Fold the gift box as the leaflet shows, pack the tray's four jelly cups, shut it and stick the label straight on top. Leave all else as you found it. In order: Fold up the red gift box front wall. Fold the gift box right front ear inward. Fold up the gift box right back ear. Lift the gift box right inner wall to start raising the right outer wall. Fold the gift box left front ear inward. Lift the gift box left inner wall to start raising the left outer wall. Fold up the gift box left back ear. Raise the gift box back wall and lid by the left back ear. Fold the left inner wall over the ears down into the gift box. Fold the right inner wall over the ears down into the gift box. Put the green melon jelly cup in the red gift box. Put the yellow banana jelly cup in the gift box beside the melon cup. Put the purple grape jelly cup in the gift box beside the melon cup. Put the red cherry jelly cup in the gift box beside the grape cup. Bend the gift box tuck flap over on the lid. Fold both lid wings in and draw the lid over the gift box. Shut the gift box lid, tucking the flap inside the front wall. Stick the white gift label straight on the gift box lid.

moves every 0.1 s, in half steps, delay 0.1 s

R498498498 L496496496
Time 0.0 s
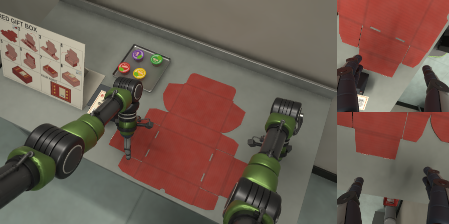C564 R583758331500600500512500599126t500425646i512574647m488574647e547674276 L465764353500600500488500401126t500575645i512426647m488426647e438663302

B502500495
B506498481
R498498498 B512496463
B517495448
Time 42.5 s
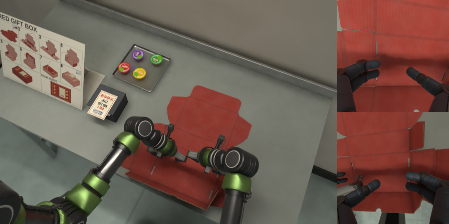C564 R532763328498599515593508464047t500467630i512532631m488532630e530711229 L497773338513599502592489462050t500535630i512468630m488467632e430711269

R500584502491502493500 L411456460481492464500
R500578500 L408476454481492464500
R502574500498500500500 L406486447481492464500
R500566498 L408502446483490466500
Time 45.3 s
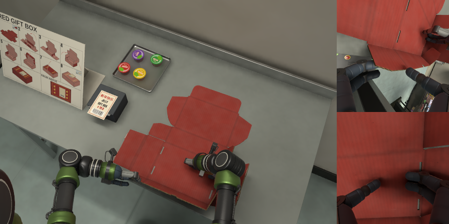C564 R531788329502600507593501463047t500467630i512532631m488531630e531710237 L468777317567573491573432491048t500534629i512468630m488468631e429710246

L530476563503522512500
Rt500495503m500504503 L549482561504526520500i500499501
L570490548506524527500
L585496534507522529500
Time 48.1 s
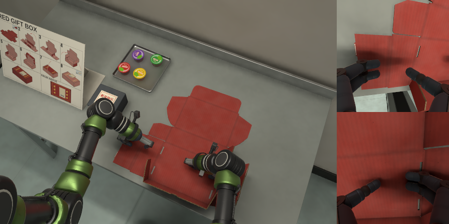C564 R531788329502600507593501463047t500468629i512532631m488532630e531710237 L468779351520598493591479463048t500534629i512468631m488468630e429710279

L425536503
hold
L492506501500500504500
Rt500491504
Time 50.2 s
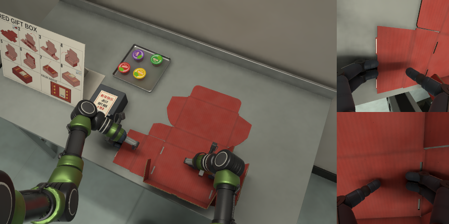C564 R531788329502600507593501463047t500468629i512532631m488532630e531710237 L458785351533593487587464465052t500534629i512464631m488464631e426709284

Rt500488504 L519452492i500507499
L531444487500502502500i500507498m500508499
R502522496 L544442482501502506500i500508498
L556450477503500508500m500508499
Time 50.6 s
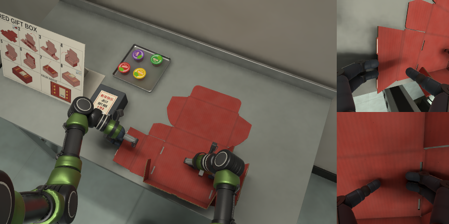C564 R531788329502600507593501463047t500468629i512532631m488532630e531710237 L460776351536592486585461466051t500534629i512466631m488465631e426710281

L560472475503500508500i500506499m500507499
L552506479503500508500i500500501
Rm500511505 L537542485503500510500i500497501
L523576490505500514500i500493503m500502503
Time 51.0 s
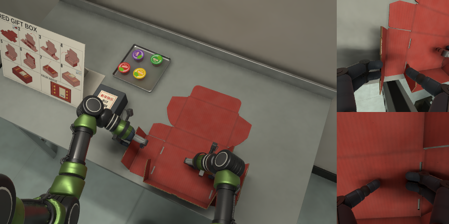C564 R531788329502600507593501463048t500467629i512532631m488532630e531710237 L469770347530595488588468464043t500534629i512474628m488472628e428711275

L519596492505500514500i500489506m500498506
Rm500511505 L521604492503500512500i500485509m500492509
L522554496506500505500i500494502m500490505
L519484488509500493500i500499500m500493503
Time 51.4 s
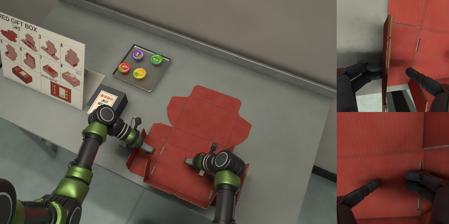C564 R531788329502600507593501463049t500466630i512532631m488532631e531710237 L472783345521597491590477463046t500534629i512468631m488473630e429711275

L524436478512500483500i500501500m500496502
R500522496500500498500t500491504 L539408469512500479500
L551412464510502479500i500504499
L558430463508502483500i500505499m500504499
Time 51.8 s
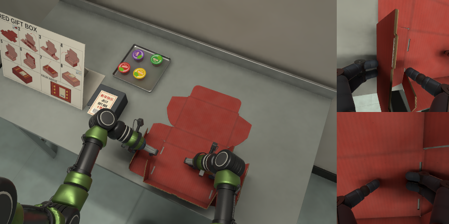C564 R531788329502600507593501463049t500466630i512532631m488532631e531710237 L477776343528596498588474462053t500534629i512464631m488463633e428711269

Rt500491503 L559450465505502484500i500506499m500507498
L561460465505500486500m500509498
L567468464505500484500i500501500m500509499
L580472457508502481500i500499500m500507499
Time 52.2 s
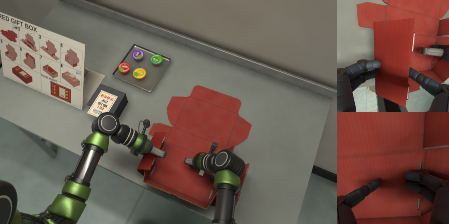C564 R531788329502600507593501463049t500466630i512532631m488533631e531710237 L487765337536593502585468459049t500534629i512469630m488465631e426711262

Rm500510504 L582484457508502481500
Rt500492503 L571504464
L550516476
L529514489
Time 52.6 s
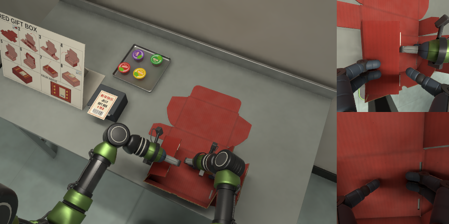C564 R531788329502600507593501463049t500466630i512532631m488533631e531710237 L501762330545589506582462457047t500534629i512469630m488471630e424711257

L504502500500500500500m500499501
Rt500492502m500509504 L481486512502500504500m500498502
L466474523503498506500m500498502
L457464530503496508500m500497502
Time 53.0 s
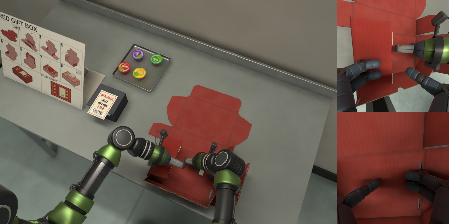C564 R531788329502600507593501463049t500466630i512532631m488533631e531710237 L503762329544589506582462456047t500534629i512469630m488471629e424711258

L457454532505496514500
Rt500493503 L465438537504494526500m500498501
Rt500494503 L477436534505494531500
L490458523502494522500m500499500
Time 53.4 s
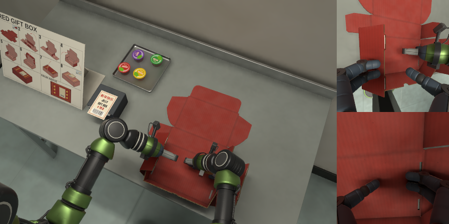C564 R531788329502600507593501463049t500466629i512532631m488532630e531710237 L495754334536593510586471458048t500534629i512468630m488468631e424711258

Lm500500499
hold
Rt500494503
hold
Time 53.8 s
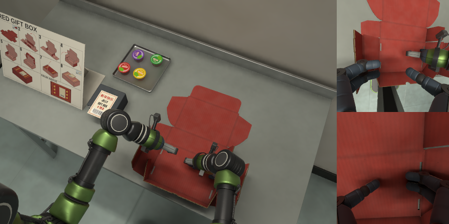C564 R531788329502600507593501463049t500466630i512532631m488533630e531710237 L493748337527596511589480460048t500534629i512468630m488468631e426711261

hold
Rt500494503
Rm500508505 L502502500
Rt500495503
L502502500
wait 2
R502502496 L494504542496502504500
R499488494m500507505 L489506581491502509500
R480488482502500498500m500507504 L482510609487500513500
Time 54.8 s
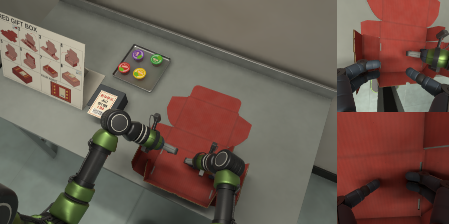C564 R531787329502600507593501463050t500466630i512532631m488533631e531710237 L493749339526596511589480460048t500534629i512468630m488468631e426712263

R461494468504500498500t500502499 L480516611487500513500
R446500457506500499500t500504497m500500499 L477526604487500513500
R442506455506500499500t500504497m500498498 L477538594489500513500
R459518468m500496498 L479558582489500513500
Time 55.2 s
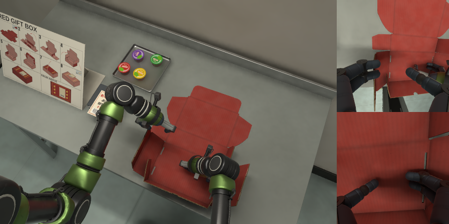C564 R526786325503600508593500463054t500464631i512532631m488539635e529711230 L490752359519598502590483461048t500534629i512468630m488468631e434709283

R479526484t500501500m500496498 L482576571491500511500
R495526493t500501500m500495499 L486594547493500507500
L490606523
Rm500493501 L491612505
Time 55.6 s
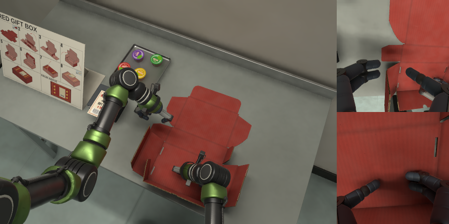C564 R521788321504599510593500463051t500467629i512532631m488538630e528711226 L486765372512599495591487461048t500534629i512468630m488468631e438704299

Rm500492502 L492606497
Rt500500502m500491502 L494572495
Rm500491502
L500508498
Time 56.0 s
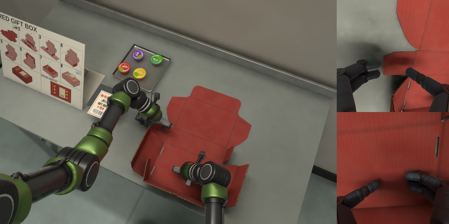C564 R521788321504599510593500463049t500467628i512532631m488536629e528711226 L485784372512599495591487462048t500534629i512468630m488468631e439701304

Rm500493503
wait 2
Rt500499502
Rt500499503m500497503 L500498500
Rm500498504 L498496500
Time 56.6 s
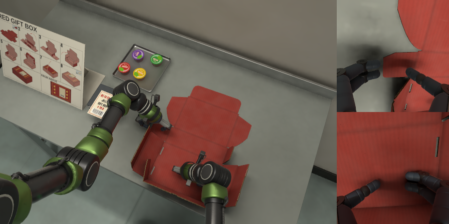C564 R521788321503599510593501463046t500467629i512532631m488530629e528711226 L485785372512599495591487461048t500534629i512468630m488468631e439701304

hold
Rm500499503
hold
Rt500498502m500500503
hold
Rm500501503 L500508498500498500500
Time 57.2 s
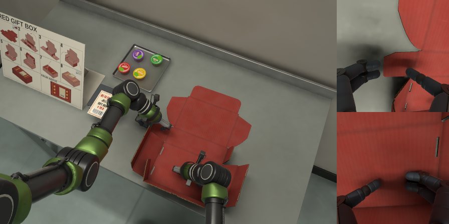C564 R521788322503599510593501463046t500468630i512532631m488530630e528711226 L485784372512599495591487462048t500534629i512468630m488468631e439702304

L498522496
R501522494m500502504 L500528496500498502500
Rt500497502 L507518495
Rm500503504 L513508493
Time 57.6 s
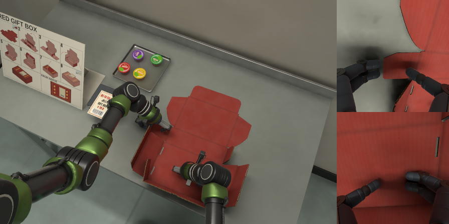C564 R521788322503599510593501463046t500468630i512532631m488530630e528711226 L484787372511599495592488463048t500534629i512468630m488468631e439701305

L517502491
Rm500504504 L513500493497500494500
L506494497492500481500
Rt500496502 L502490498489500471500
